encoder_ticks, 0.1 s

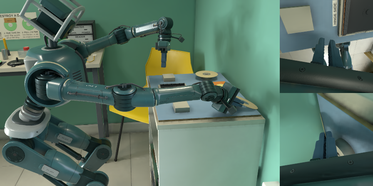R joints 85 23 -81 32 -65 34 -120, 803 -219 40, 77 43 -47, -47 -10 -88, 2. L joints 103 29 -84 69 -71 101 -152, 535 140 109, -7 -21 -98, -28 -93 22, 10. Torso joints 164. Base. Camera 371 -1278 537, 2 93 -38, 100 -4 -4
3019,2309,1130,2407,1306,2439,679,2,3224,2374,1096,2832,1236,3197,316,10,164,0,0,2048

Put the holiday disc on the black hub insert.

3009,2327,1145,2437,1312,2413,671,4,3224,2374,1096,2832,1236,3197,316,10,164,0,0,2048
